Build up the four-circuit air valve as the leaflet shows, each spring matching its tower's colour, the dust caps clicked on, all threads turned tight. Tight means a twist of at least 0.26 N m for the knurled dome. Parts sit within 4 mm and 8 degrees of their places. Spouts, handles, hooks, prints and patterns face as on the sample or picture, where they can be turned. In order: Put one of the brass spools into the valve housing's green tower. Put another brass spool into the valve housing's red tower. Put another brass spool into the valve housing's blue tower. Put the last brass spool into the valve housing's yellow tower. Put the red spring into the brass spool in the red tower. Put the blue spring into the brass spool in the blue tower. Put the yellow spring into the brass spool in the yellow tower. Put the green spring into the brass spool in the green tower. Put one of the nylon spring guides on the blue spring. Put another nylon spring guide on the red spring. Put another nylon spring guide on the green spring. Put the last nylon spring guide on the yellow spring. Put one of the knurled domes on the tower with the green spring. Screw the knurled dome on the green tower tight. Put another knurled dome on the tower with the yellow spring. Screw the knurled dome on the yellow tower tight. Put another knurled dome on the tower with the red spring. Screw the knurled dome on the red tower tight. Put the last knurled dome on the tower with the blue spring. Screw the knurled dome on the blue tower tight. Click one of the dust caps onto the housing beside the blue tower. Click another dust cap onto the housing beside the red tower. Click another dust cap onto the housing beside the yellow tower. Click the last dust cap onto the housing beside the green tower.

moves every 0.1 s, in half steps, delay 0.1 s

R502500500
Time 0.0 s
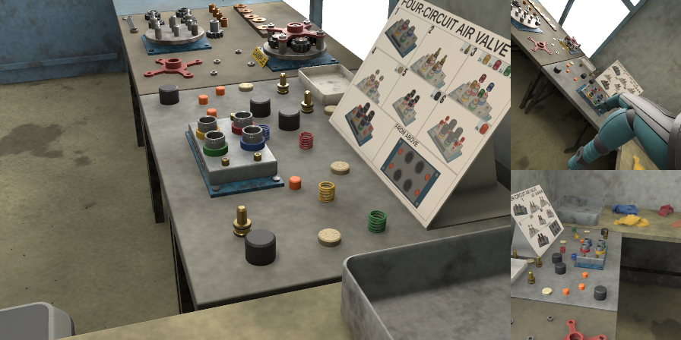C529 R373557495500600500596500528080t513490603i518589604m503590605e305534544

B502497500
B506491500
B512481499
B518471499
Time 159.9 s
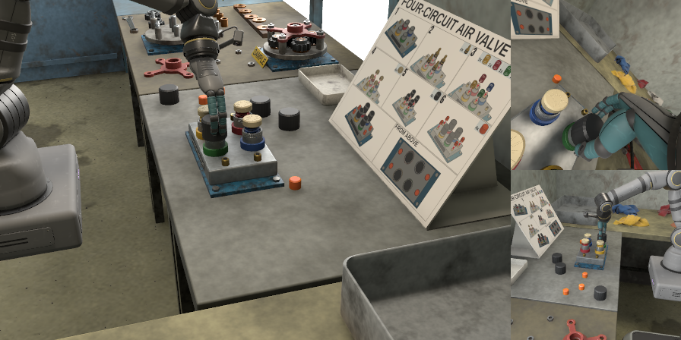C529 R478618499499600501529501404055t513506605i520574605m506573605e409545485

R500500500500362500500i500499500
R500500500500370500500
R502498500500378498500
R504496501500388498500
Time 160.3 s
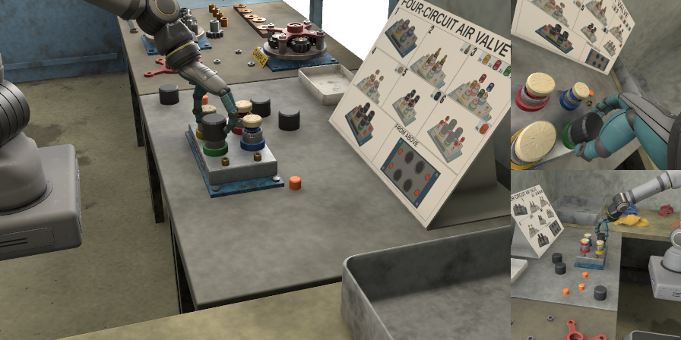C529 R478619499498600500588502453054t513506605i520573606m506573605e388540487

R504494501501398496500
R504496499500406498500
R504498499500410498500
R504498499500408498500
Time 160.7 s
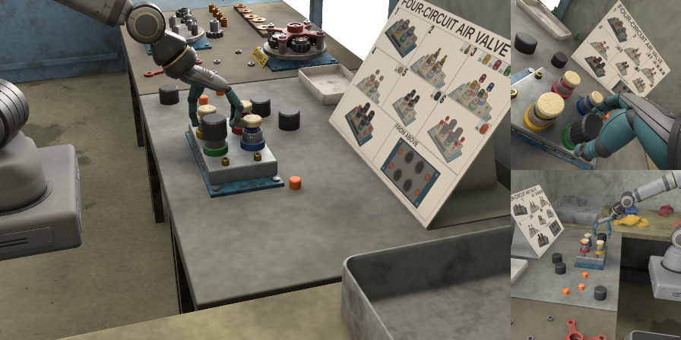C529 R478618499499600499599501510054t513506605i520573606m506573605e381540485

R504498501500404498500
R502498500500396498500
R504496501500382498500
R504496501502370498500
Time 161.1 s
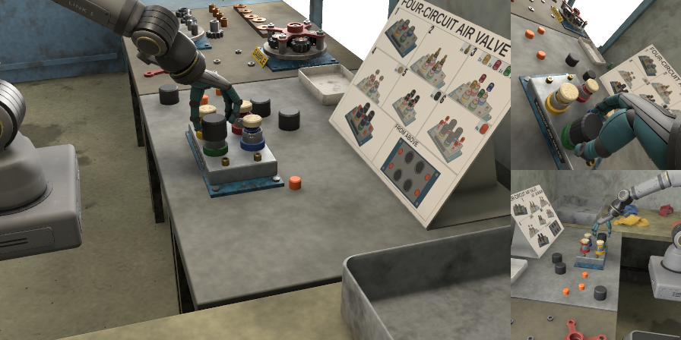C529 R478618499499600499578502562054t513506605i520573606m506573605e387540482

R502498500502362498500
R500500498502360498500
R500500500502358500500
R500500500502358500500
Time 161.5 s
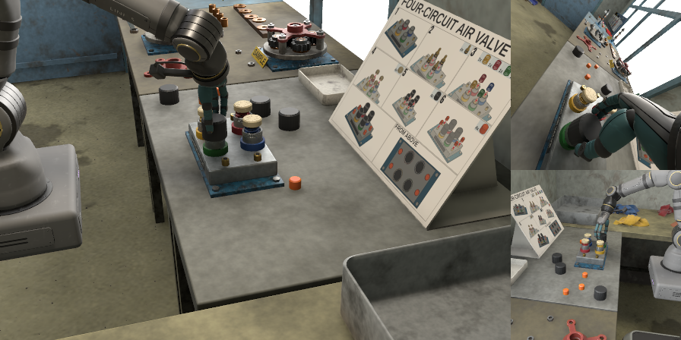C529 R478618500501600499510501599054t513506605i520573606m506573605e403543483

R498500500502360500500
R498498498502374500500
R498498498500400502500
R500498500500434502500
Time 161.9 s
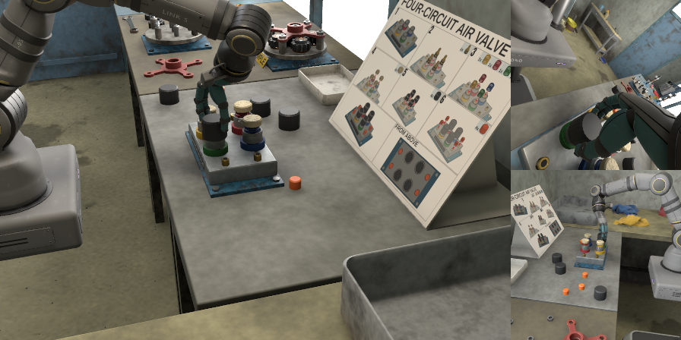C529 R478618499501600501436500577054t513506605i520573606m506573605e420550484

R500500500500464502500
R500500500500486500500
hold
hold
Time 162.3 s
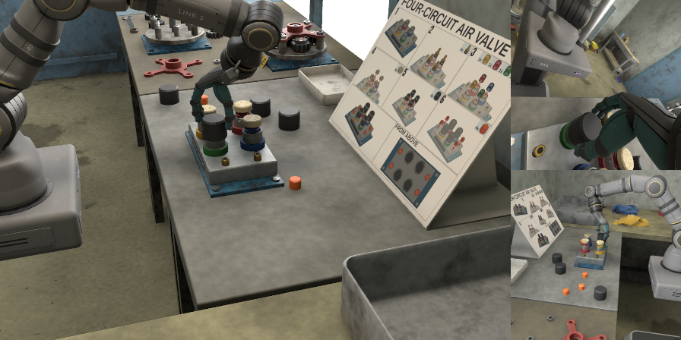C529 R478618499500600501421500561054t513506605i520573606m506573605e424554485

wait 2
R500500498500504500500t500505500i500496500m500495500
R500500498500506500500
R500500498500512500500t500505500i500496500m500495500
R500498500500522500500t499504500i500495500m500495500
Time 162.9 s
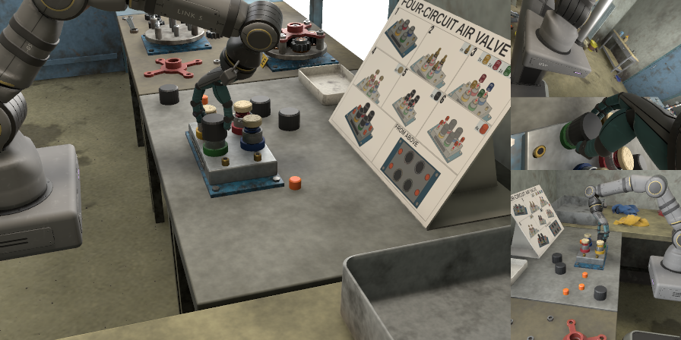C529 R478618499501600500422500563047t513509605i520570606m506569605e424554485

R500498500500542500500t499504500i500495500m500495500
R500500500500564500500t499500500i500495500m500495500
R500500498500592500500t501503500i500499500m499499500
R502500498500616500500t502511499i499496499m499496499
